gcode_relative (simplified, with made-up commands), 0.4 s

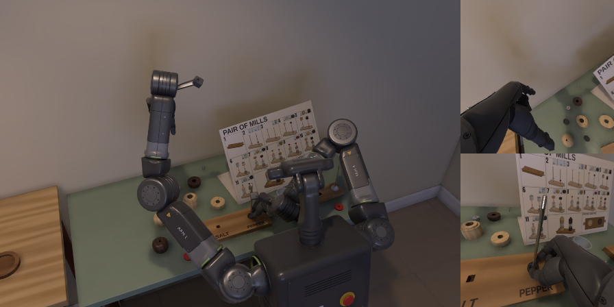R 417 21 38, 28 42 -87, 88 -48 5, 3, tips 15 33 125, 16 57 125, 7 45 65, -10 43 58, -22 41 52. L 574 255 409, 0 0 -100, -100 0 0, 72, tips 15 12 123, 16 -105 124, 6 -44 74, -10 -40 66, -21 -39 60. Base. Camera -531 452 1164, 73 -27 -63, -36 -93 -2

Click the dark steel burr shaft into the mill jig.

T1 G91 G1 X-0.4 Y-0.1 Z-10.4 A0.0 B0.0 C0.0 S0.0
T1 M100 (thumb) 1.1 5.7 -2.1
T1 M100 (index) 1.7 -6.2 -2.2
T1 M100 (middle) 0.0 0.0 -2.3
T1 M100 (ring) 0.2 -0.4 -1.3
T1 M100 (little) -0.4 0.0 -1.0
T2 G91 G1 X-0.3 Y-0.4 Z0.2
